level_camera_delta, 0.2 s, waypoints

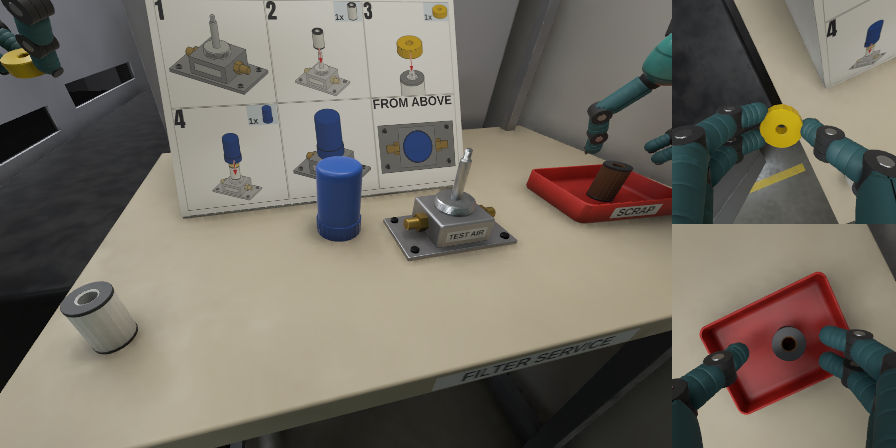R 384 137 371, 10 95 31, 97 -2 -25, 55, tips 0 -37 145, 12 35 146, -12 36 146. L -271 25 291, -3 94 34, 96 12 -26, 24, tips 0 21 145, 12 -20 146, -12 -21 146. Base. Head 0 35. Camera 220, 0 58 82, 100 0 0

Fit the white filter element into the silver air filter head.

R475477490497492500501t500500500i500500500m500500500 L500500500500500500486t500485494i500511497m500510497 B500500500
